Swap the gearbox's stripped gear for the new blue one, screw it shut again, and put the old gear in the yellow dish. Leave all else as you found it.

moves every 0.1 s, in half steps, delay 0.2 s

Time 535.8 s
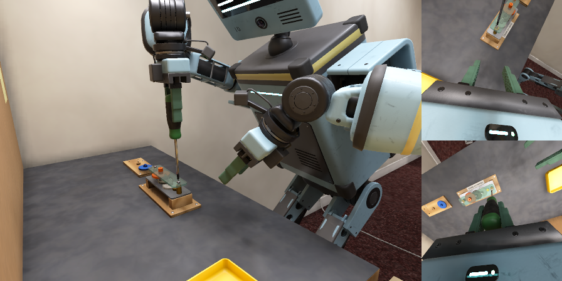C515 R478526397501600500523500403029e470487472 L507551375445574538557500582050e606520320

R501498498500604500500
R501498498500604500500e506482506
R498500499500606500500
R498500499500604500500
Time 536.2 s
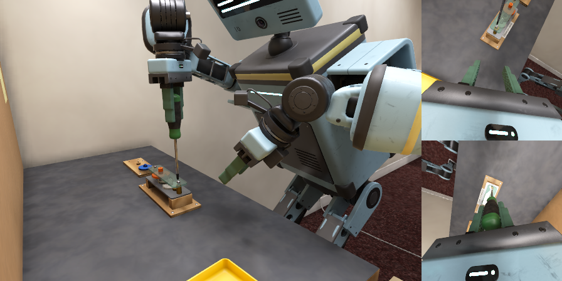C515 R479525397501600500447500415029e471483473 L507551376445574538557500582050e606520320

R500500500500604500500
R500500500500604500500e508478506
R501498503499604502500
R502498501499604502500
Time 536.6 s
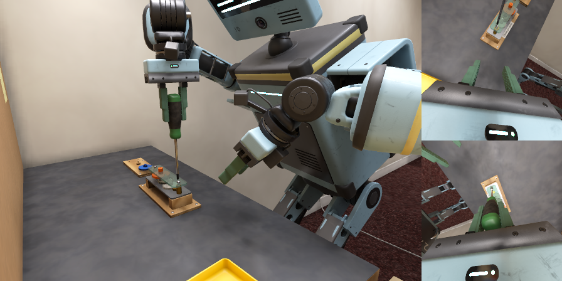C515 R478526397500600500402500480029e472479474 L507551376445574538557500582050e606520320

R500500500500604500500
R500500500500604500500
R500498500500604500500e514476500
R500498500500604500500
